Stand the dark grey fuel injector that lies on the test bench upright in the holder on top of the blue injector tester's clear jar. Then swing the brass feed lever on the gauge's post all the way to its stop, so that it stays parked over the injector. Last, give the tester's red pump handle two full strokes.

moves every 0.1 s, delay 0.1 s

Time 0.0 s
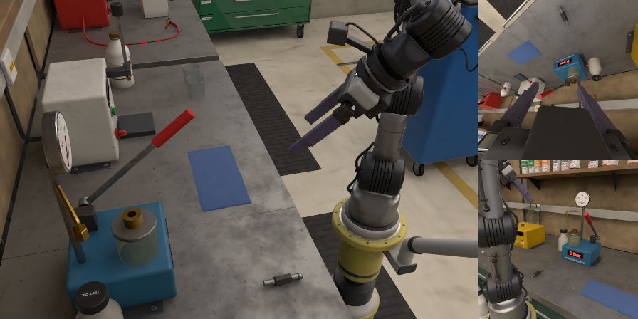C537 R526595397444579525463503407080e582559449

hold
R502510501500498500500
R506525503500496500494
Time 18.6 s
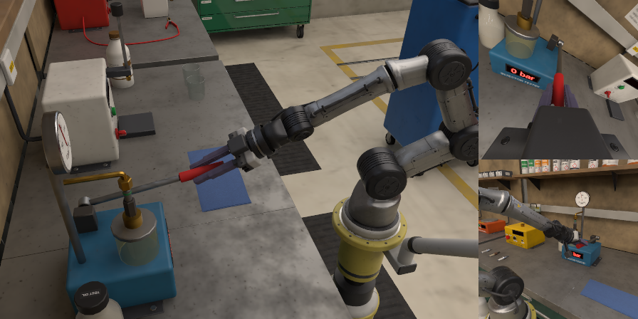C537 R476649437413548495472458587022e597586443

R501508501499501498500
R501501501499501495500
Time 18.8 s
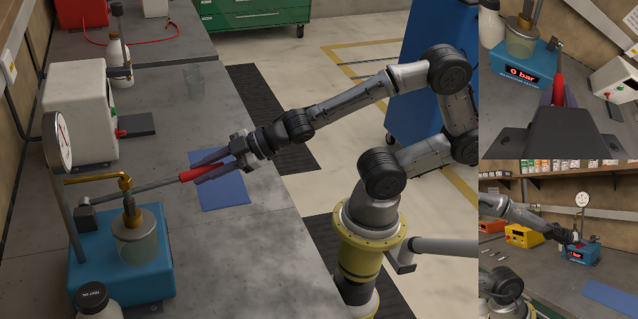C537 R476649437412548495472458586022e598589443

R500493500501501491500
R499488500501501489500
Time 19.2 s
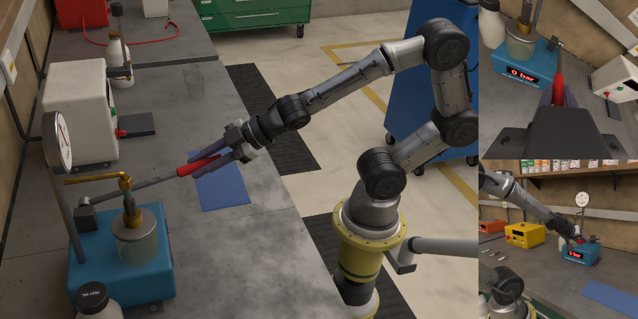C537 R476644437417555496468459586022e593576442

R498491501502502491500
R498491501502501491500
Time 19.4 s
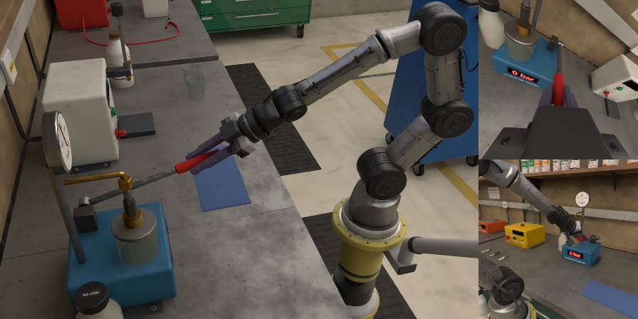C537 R475641436420560496467460585022e589569442

R496487501503501489500
R492479500503501485500
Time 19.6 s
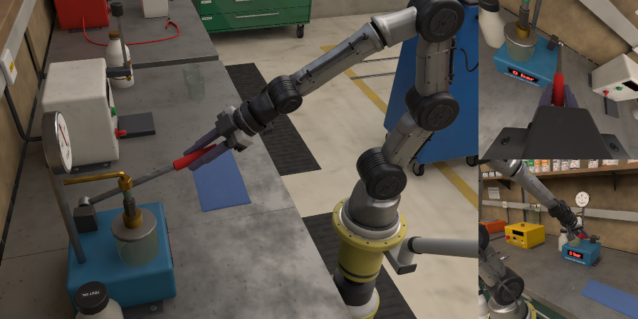C537 R474638436423564498465461585022e586563442

R489473498504501482500
R486472497504500482500
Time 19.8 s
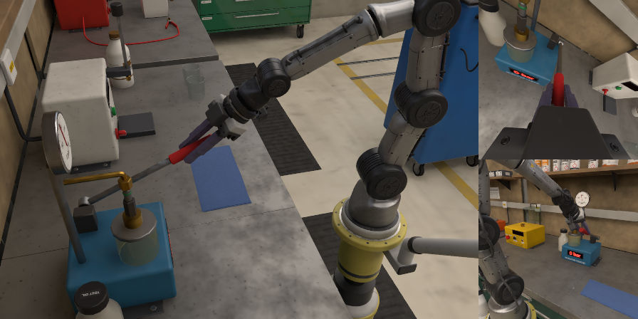C537 R472632436431573500461463584022e584560442

R486475497504500485500
R489481497502500489500
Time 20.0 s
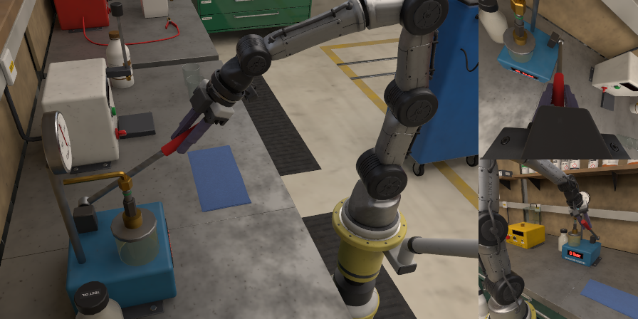C537 R469626435442581503456466583022e578559442

R492488498501500493500
hold
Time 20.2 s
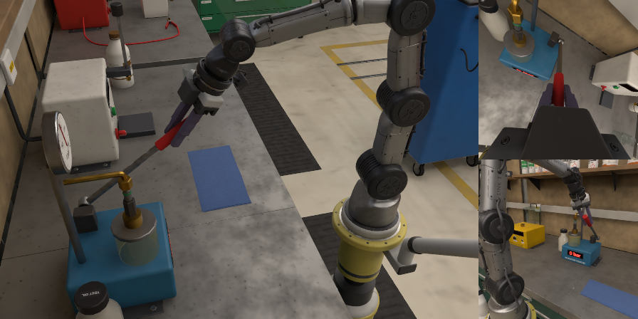C537 R467622435447585505454467582022e572559441

R499499500500499499500
hold
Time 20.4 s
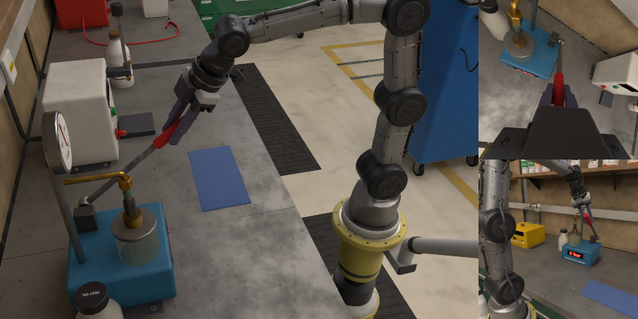C537 R466622434449586505454467582022e570559441

hold
R500500500500499499530
hold
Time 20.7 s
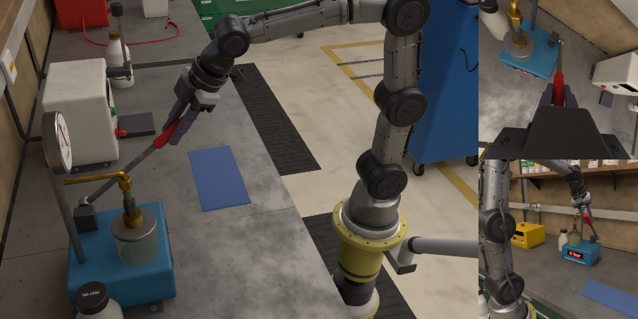C537 R466622434449586505454467582022e570559441

R500499499499500500500
hold
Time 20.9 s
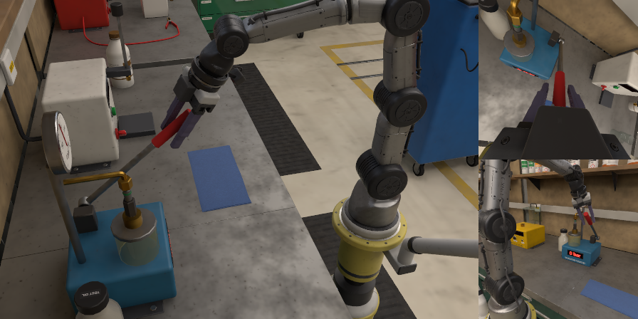C537 R466622435449586505453468582046e570559441

R499494498500500501509
R498482493499500504500
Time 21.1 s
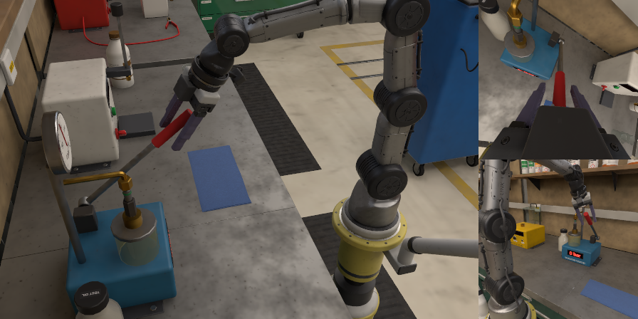C537 R466622434449586504453468583052e570559441

R500470489499500506509
R506463489499499507500
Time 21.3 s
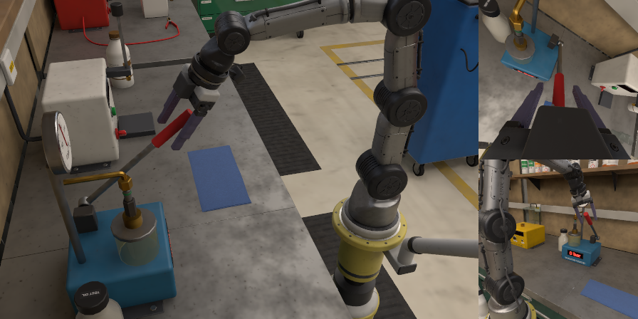C537 R466618433447585504454467583061e571559441

R510460490498499507507
R514460493498500506500
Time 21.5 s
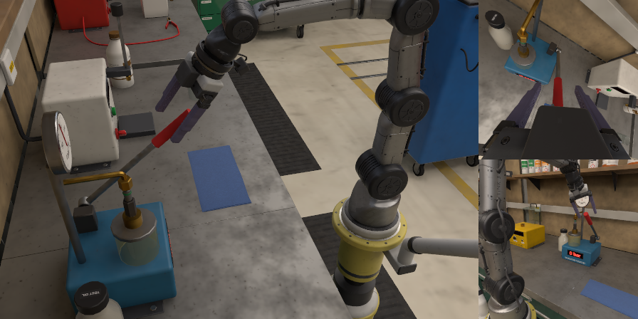C537 R467610431443582503456466583070e575559441

R515464495498500505503
R513472497499500504500
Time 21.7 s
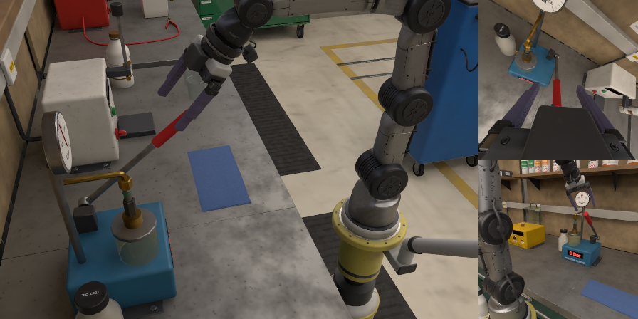C537 R470601429439579502457465583077e580559442

R509483498
R504493499
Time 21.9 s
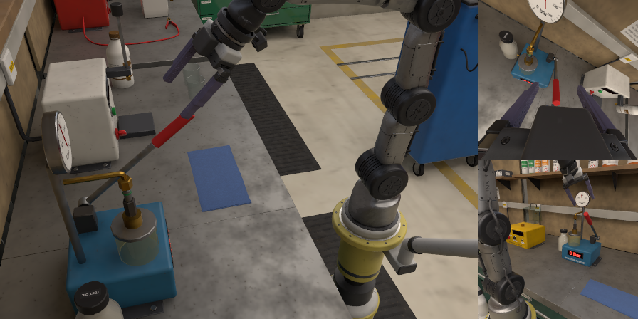C537 R473595428436577501458464584080e583559443

hold
hold
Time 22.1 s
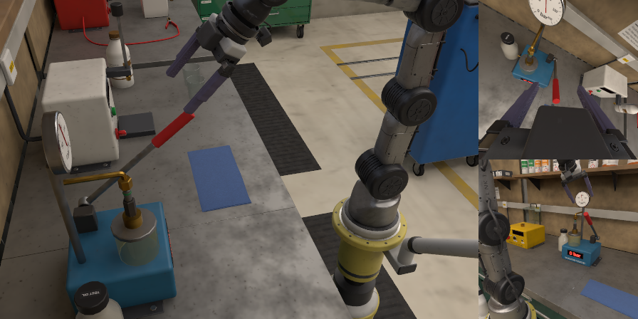C537 R474593428436577501458464584080e584559443

hold
hold
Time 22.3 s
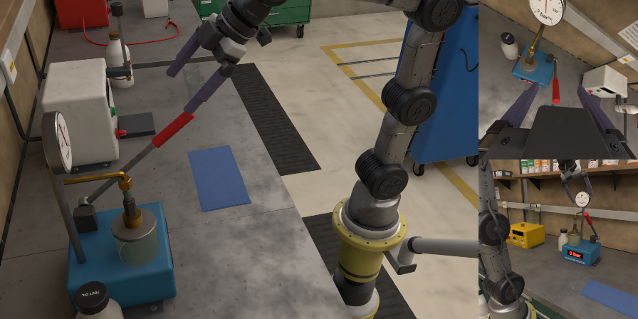C537 R474593428436577501458464584080e584559443

hold
R500500500
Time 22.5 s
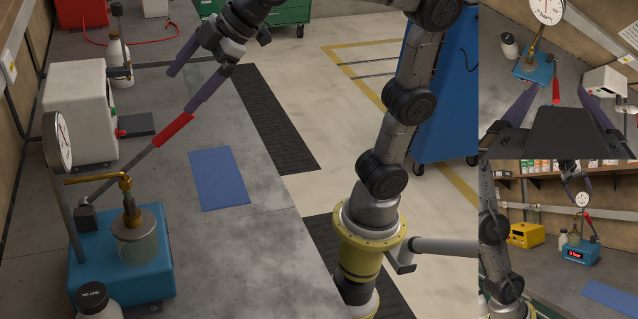C537 R474593428436577501458464584080e584559443

hold
hold
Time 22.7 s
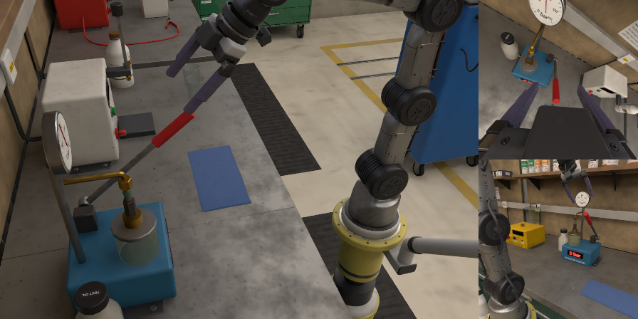C537 R474593428436577501458464584080e584559443

hold
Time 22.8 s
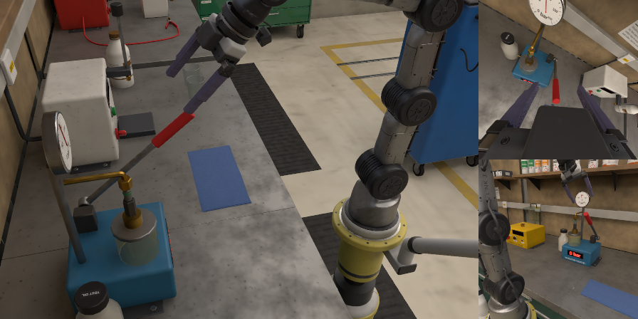C537 R474593428436577501458464584080e584559443

hold
hold
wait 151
done
